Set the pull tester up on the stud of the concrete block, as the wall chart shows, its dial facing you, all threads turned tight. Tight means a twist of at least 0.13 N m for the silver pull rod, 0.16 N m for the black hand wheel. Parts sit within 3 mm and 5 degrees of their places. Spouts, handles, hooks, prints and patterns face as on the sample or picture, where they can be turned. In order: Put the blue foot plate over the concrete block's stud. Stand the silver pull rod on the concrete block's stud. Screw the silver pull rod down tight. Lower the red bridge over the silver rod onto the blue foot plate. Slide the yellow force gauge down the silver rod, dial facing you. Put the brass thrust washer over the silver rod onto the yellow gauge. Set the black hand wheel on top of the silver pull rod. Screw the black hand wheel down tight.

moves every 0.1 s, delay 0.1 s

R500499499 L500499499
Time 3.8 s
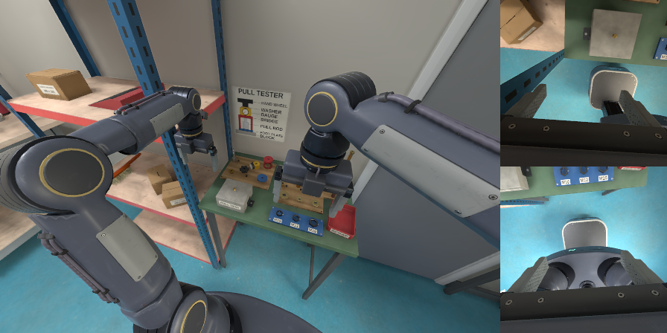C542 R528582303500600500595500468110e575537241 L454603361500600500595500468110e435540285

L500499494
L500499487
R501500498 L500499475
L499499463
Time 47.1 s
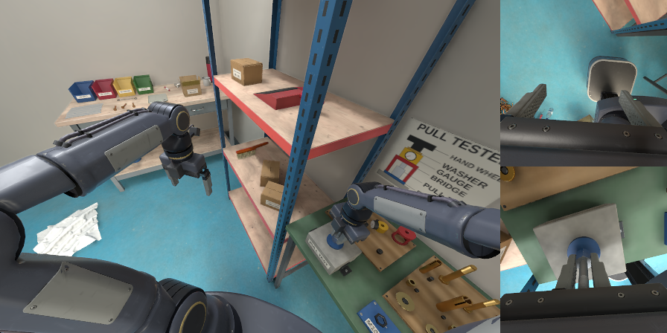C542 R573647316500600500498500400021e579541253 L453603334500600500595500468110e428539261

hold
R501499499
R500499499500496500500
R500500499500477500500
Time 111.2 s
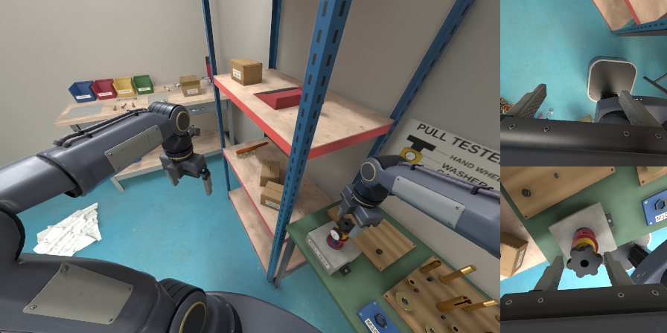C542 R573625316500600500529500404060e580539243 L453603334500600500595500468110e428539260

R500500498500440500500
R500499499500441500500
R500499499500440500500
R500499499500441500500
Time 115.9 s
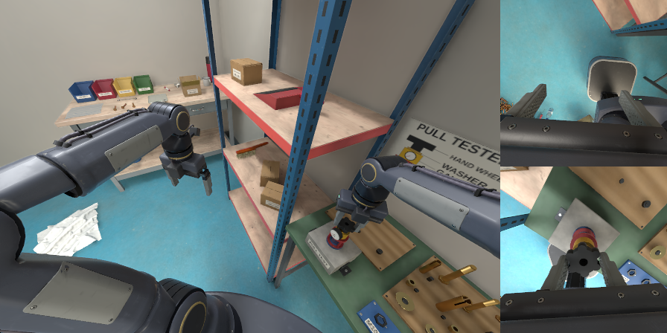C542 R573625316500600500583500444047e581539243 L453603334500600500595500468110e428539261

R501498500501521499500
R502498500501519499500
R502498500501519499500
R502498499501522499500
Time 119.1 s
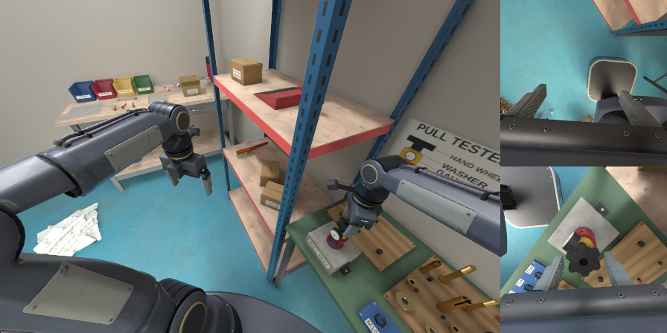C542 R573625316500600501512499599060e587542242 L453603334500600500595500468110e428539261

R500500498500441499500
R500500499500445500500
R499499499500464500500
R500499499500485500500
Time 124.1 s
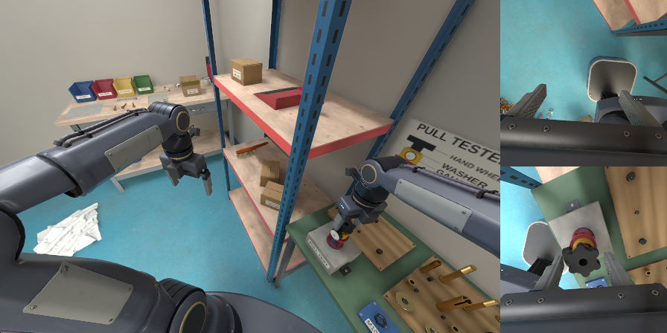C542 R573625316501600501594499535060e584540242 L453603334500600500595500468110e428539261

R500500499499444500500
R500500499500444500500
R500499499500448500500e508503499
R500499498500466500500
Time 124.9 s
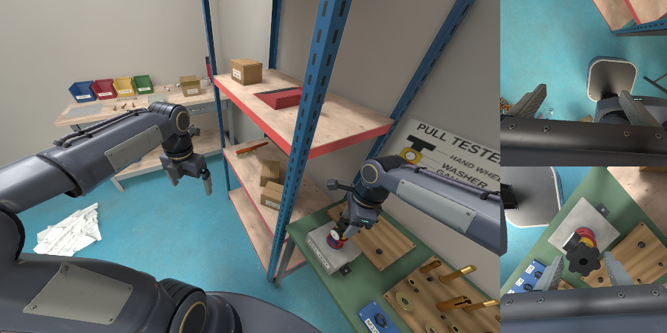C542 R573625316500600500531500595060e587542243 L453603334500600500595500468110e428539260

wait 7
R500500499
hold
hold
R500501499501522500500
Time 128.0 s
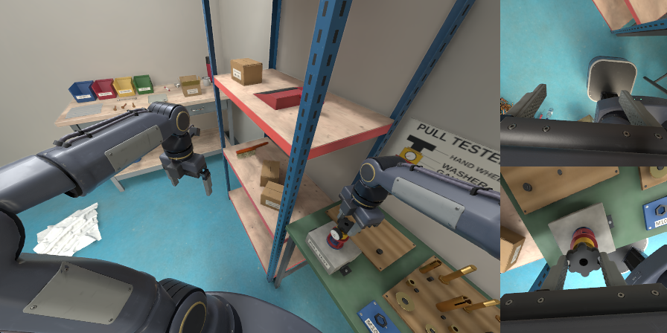C542 R573626316500600500509500400048e580539243 L453603334500600500595500468110e428539261

R501501499500515500500
R501500499501512500500
R501500499501508500500
R501500499500506500500
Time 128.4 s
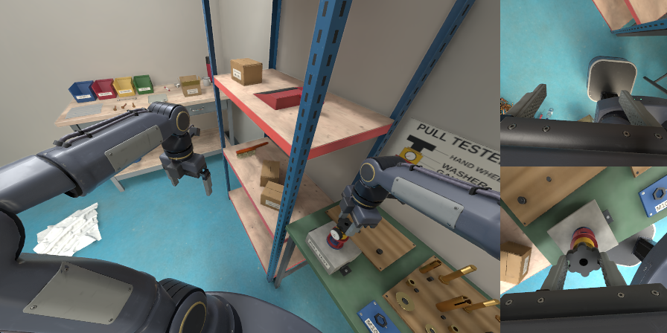C542 R573626316500600500494500400048e579539243 L453603334500600500595500468110e428539260

R500499499500499500500
hold
hold
hold
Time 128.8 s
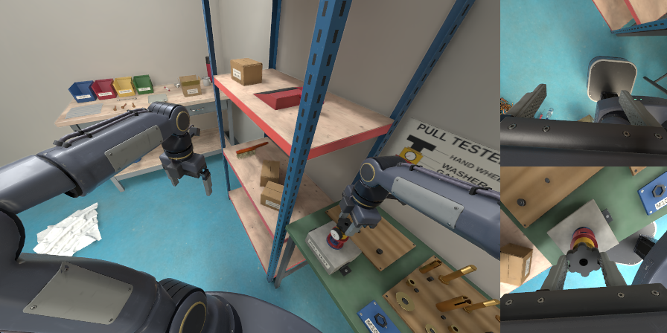C542 R573626316500600500494500400047e579539243 L453603334500600500595500468110e428539260

hold
R500499499500505500500
R500499499500509500500
hold
R500499499500504500500
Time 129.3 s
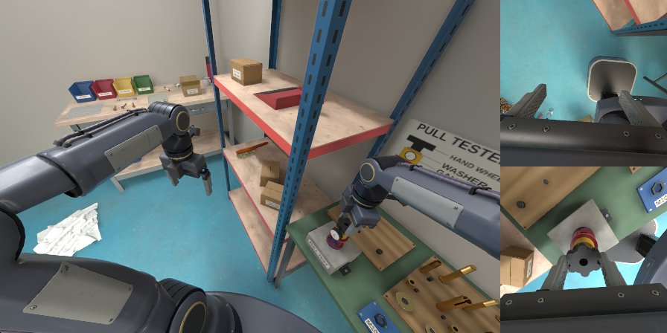C542 R573626316500600500488500401047e579539243 L453603334500600500595500468110e428539261

hold
hold
R500499499500502500511
hold
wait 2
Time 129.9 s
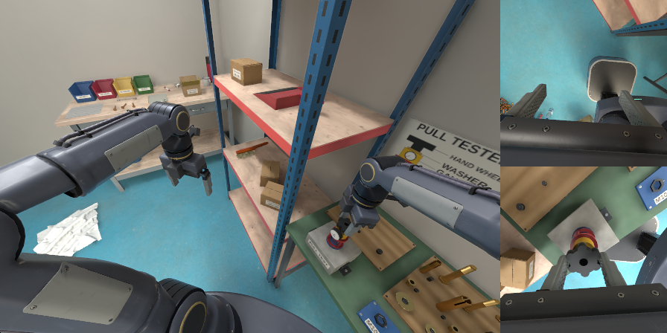C542 R573626316500600500487500401047e579539243 L453603334500600500595500468110e428539261

hold
R500500498
hold
hold
hold
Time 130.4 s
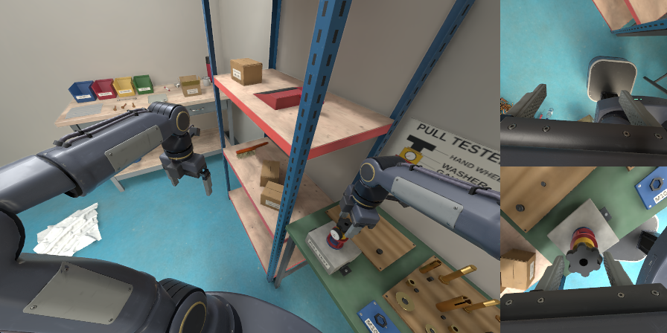C542 R573626316500600500485500401058e579539243 L453603334500600500595500468110e428539260

R500491499
R499482499
R497470497
R494463496
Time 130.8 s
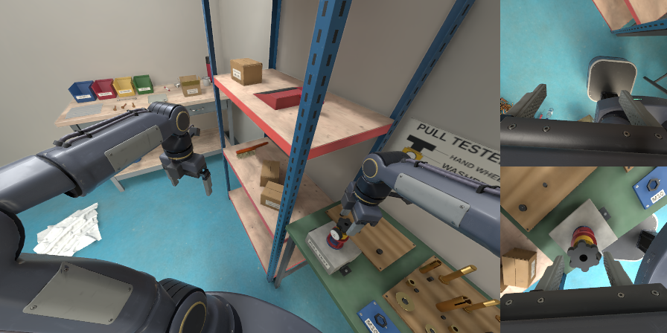C542 R573619315500600500485500401058e579538241 L453603334500600500595500468110e427539260

R487461492
R481465490
R481474490
R485483492
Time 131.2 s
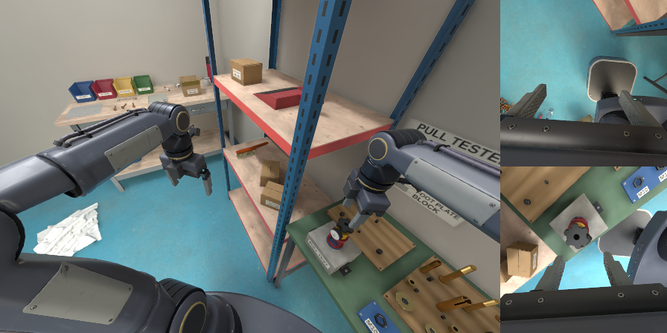C542 R566604312500600500485500401058e578537236 L453603334500600500595500468110e428539261

R491492495
R497497497
hold
hold
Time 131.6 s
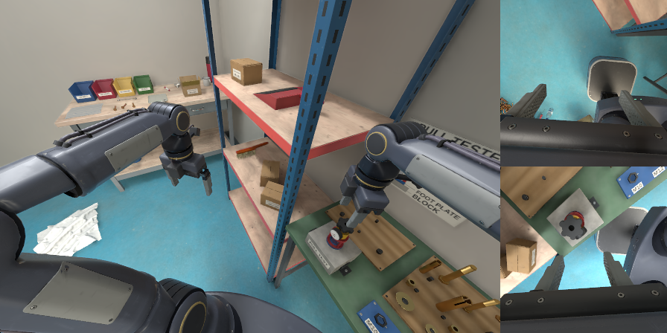C542 R564603311500600500485500401058e578537235 L453603334500600500595500468110e428539261

hold
hold
hold
hold
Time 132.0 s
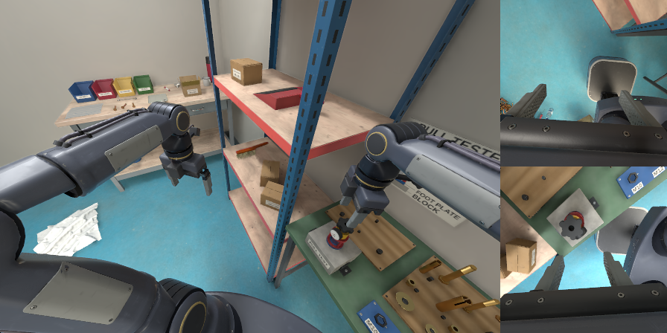C542 R564603311500600500485500401058e578537235 L453603334500600500595500468110e428539261

hold
hold
hold
hold
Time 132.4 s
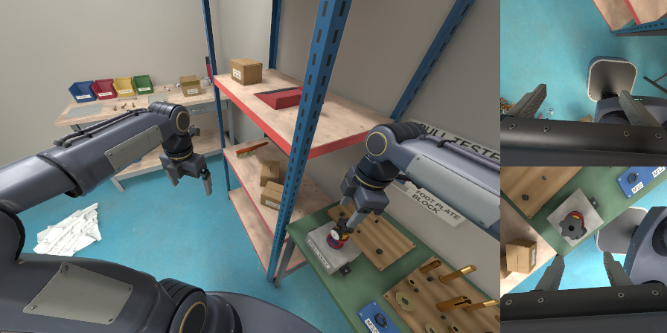C542 R564603311500600500485500401058e578537235 L453603334500600500595500468110e428539261

done
